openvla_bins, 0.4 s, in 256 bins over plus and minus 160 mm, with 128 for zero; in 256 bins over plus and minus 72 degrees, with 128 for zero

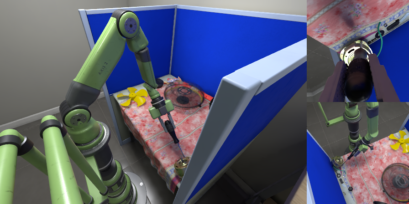R 83 136 624, 41 91 11, 90 -42 11, 31. Camera 646, 0 -76 -65

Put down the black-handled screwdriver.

126 122 128 126 124 129 54
